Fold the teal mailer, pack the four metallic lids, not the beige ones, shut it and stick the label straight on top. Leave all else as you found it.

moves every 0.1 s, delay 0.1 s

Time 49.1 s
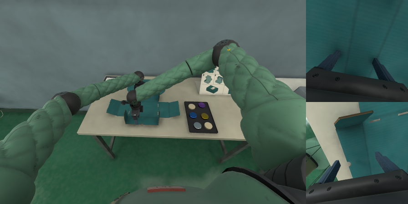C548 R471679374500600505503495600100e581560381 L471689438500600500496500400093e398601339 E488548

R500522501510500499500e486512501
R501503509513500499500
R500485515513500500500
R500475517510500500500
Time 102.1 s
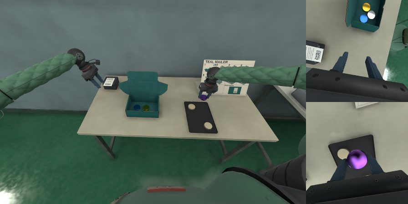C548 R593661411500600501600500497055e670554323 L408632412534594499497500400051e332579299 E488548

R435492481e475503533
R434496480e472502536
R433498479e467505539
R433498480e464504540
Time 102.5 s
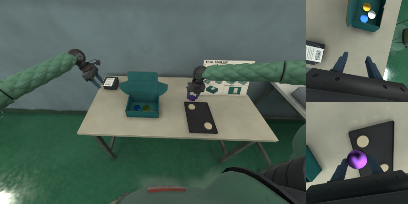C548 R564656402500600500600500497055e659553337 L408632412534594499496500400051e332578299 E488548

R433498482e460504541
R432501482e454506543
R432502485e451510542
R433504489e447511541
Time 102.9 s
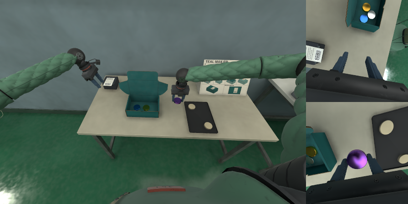C548 R539656396500600500600500497055e648554349 L409632412534594499496500400051e332578299 E488548

R433506493e442512540
R431506498e439513538
R432509501e436515535
R438510503e440515529
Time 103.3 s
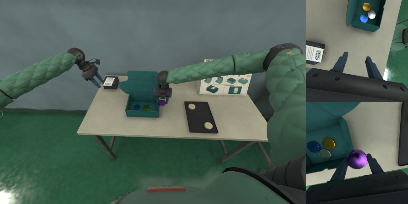C548 R508659393500600500600500497055e620559367 L409632412534594499497500400051e333578298 E488548

R461506502
R485501500
hold
hold
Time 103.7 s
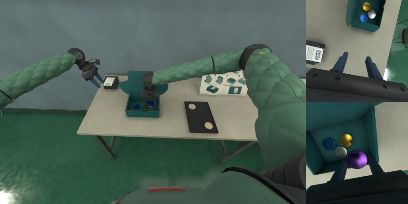C548 R494662394500600500600500497055e611561371 L409632411534594499497500400051e333578298 E488548

hold
hold
R501500500
R502500500
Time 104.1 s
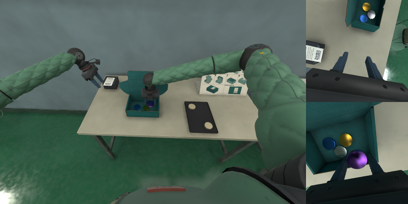C548 R494662394500600500600500497055e610561372 L409632412534594499497500400051e333578298 E488548

R502499500
hold
hold
R501520499
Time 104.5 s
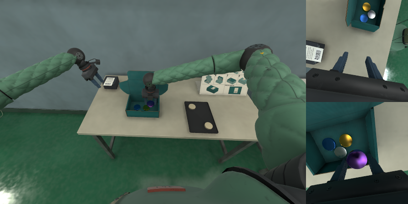C548 R495662394500600500600500497055e611561371 L409632412534594499497500400051e333578298 E488548

R501542499e487526502
R502551498e484530502
R501545500e484526502
R501534499
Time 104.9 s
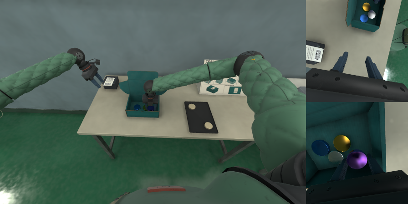C548 R495678394500600500600500497055e608568372 L409632412534594499497500400051e333578298 E488548

R501523499
R501511498
R501505498500500500511
hold
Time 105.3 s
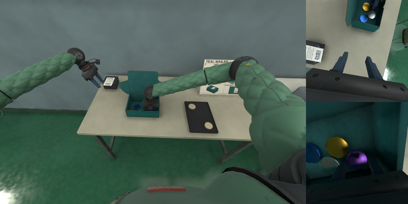C548 R495688394500600500600500497055e606574371 L409632412534594499497500400051e333578298 E488548

R500500500
hold
R501496499
R501479499
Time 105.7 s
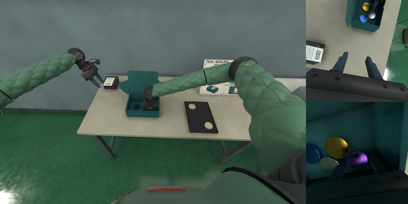C548 R495688394500600500600500497066e606575371 L409632412534594499497500400051e333578298 E488548

R501461499e503483502
R501447499e506475502
R502442499500500500484e508473501
R508442500e511472499
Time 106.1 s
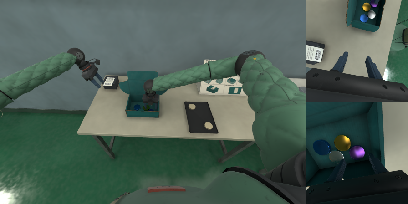C548 R495668394500600500600500497066e610564371 L409632412534594499497500400051e333578298 E488548

R515444501500498500500e518474495 L504498501
R522445503502486502500e526473490 L520498508
R526449504505472505500e534476484 L538498515
R532453507507462507500e541479478 L549499520
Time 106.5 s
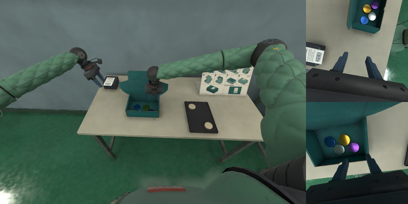C548 R503646395496600503599503517050e623552367 L417632415535594499496500400051e338579304 E488548

R537458509507458507500e545484474 L550499521
R538464511507458507500e543488471 L545498519
R537469513508459507500 L537498516
R532478520508461507500 L523498509
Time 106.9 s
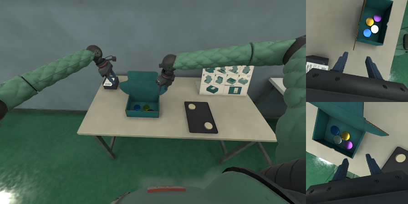C548 R517632400482598508571508570050e642546353 L434632423534594499496500400051e348580316 E488548

R525487529507462506500
R516496536507462506500e503506497 Le506503505
R505505540507462506500
R499511539507465505500 L499499499
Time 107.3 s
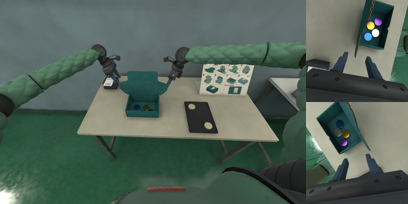C548 R525629415469595504524504597050e648548349 L436632425534594499497500400051e349580317 E488548

R498508525505478503500
R499502509503491502500
hold
hold
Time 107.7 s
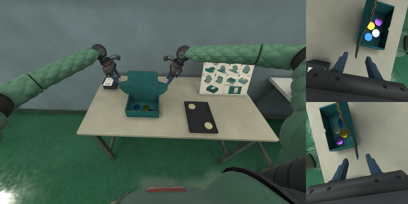C548 R525632421465594501504500600050e646550349 L437632424534594499497500400051e349580316 E488548

hold
hold
R498500499
R497499499 L498499499
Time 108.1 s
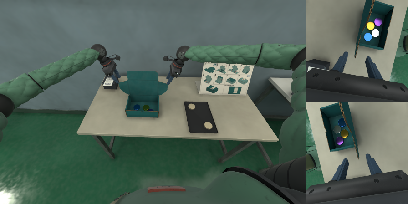C548 R525631422465594502504500600050e646550350 L437632424534594499497500400051e349580317 E488548

R497498498
hold
hold
hold
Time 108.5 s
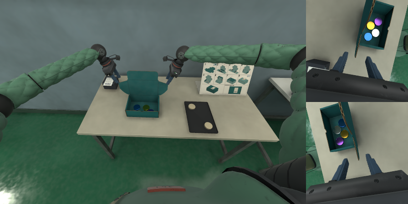C548 R524631421465594502504500600050e646550350 L436632424534594499497500400051e349580317 E488548

R494515499 L506514498
R489530499499500499470e480512516 L511529499500500500470
R488531499 L511532499
R491518501500500500460 L507520500500500500460
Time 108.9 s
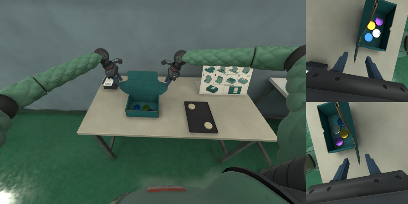C548 R521639421466594501504501600035e643552353 L439639424534594499496500400047e351583318 E488548

R496508498501500500476 L503508498500500500464
R498501497
hold
R499501498500501500500 L500499498500498500500
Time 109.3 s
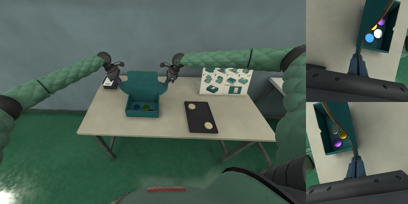C548 R520643421466594501504500600002e641554354 L441643424534594499496500400002e352586318 E488548

R498501495500509500500 L500499496500490500500
R497501491500519500500 L500499492500481500500e495502494
R495501487500529500500 L502499487500472500500e491503490
R494501485500534500500e498506501 L503499485500466500500e490504489
